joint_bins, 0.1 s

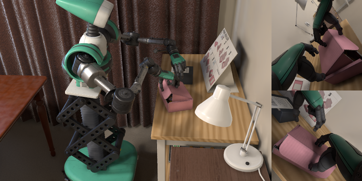R joints 74 41 -79 125 32 -75 64, 465 -10 907, 13 5 -99, 93 34 14, 66, tips 15 6 125, 24 87 126, 6 88 125, -10 41 61, -22 40 55. L joints 49 53 -44 107 92 -51 -40, 516 99 923, 22 -27 -94, -29 90 -33, 68, tips 15 -5 124, 24 -88 126, 6 -88 126, -10 -40 66, -21 -39 60. Torso joints 234. Base. Camera 517 -1490 1798, -14 84 -52, 99 13 -5

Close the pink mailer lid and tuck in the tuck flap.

128 128 128 128 128 128 128 135 128 126 128 128 129 128 128 128 128 128 128 128 128 128 128 142 113 118 105 128 118 127 180 128 128 128 128 128 128 128 128 128 128 128 128 128 128 128 128 128 128 128
